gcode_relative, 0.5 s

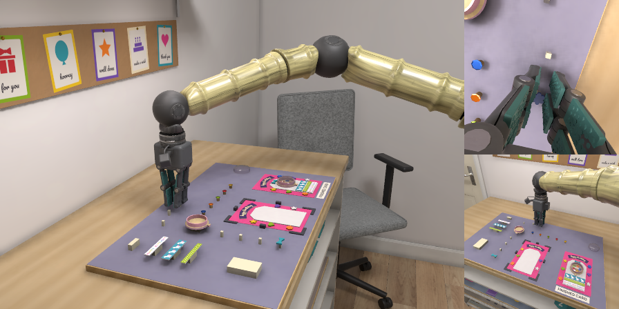R 885 78 48, 0 0 -100, 100 -9 0, 15. Camera 395 978 498, 33 -89 -31, -94 -35 -1

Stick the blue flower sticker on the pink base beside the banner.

G91 G1 X-1.9 Y-0.3 Z10.2 A0.0 B0.0 C0.0 S12.0
